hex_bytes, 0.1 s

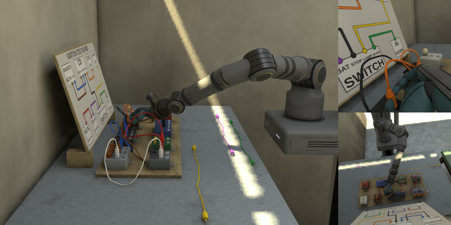R -150 407 1371, -79 58 -19, -25 -2 97, 5, tips 15 26 91, 16 49 92, 6 38 52. Base. Camera 470, 0 26 97, 100 -1 0

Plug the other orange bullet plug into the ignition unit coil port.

8037F87EF83474D7C0DA37F27DD8017F382B800800806815800800800
